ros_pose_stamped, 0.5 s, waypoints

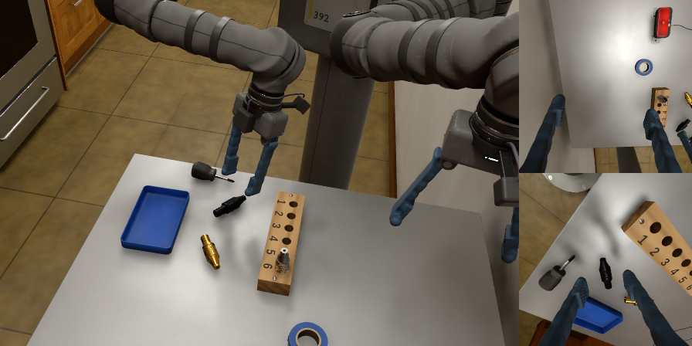R 454 -36 75, 24 -9 -97, 35 94 0, 56. L 589 340 281, 0 0 -100, 11 -99 0, 124. Camera 1099 304 759, -67 -31 -68, -48 88 7
right_pose: {position: {x: 0.4544, y: -0.0364, z: 0.0752}, orientation: {x: 0.178, y: 0.976, z: -0.021, w: 0.126}}
right_gripper: {position: 0.0564}
left_pose: {position: {x: 0.5892, y: 0.3402, z: 0.2810}, orientation: {x: 0.998, y: 0.057, z: 0.000, w: 0.000}}
left_gripper: {position: 0.1240}

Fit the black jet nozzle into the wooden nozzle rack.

right_pose: {position: {x: 0.4693, y: -0.0424, z: 0.0206}, orientation: {x: 0.173, y: 0.976, z: -0.022, w: 0.128}}
left_pose: {position: {x: 0.5893, y: 0.3403, z: 0.2810}, orientation: {x: 0.998, y: 0.057, z: 0.000, w: 0.000}}
